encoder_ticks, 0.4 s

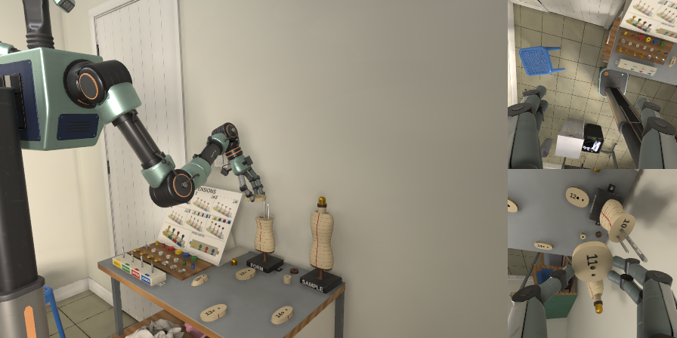R joints 15 18 106 -6 -109 -14, 505 -415 308, 17 -40 -90, 98 18 10, 49, tips 0 -34 145, 12 35 146, -12 29 146. L joints 13 121 139 -60 77 -48, 314 326 547, 0 0 -100, 0 -100 0, 126, tips 0 75 145, 12 -74 147, -12 -74 147. Torso joints 925. Base. Camera -498 -995 591, 85 50 -16, 50 -87 -2
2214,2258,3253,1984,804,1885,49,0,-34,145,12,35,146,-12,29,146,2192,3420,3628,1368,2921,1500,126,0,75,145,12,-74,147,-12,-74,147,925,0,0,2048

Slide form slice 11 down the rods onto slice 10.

2434,2163,2991,1841,785,2003,35,0,-23,143,12,23,144,-12,24,145,2195,3417,3630,1368,2924,1502,126,0,75,145,12,-74,147,-12,-74,147,925,0,0,2048
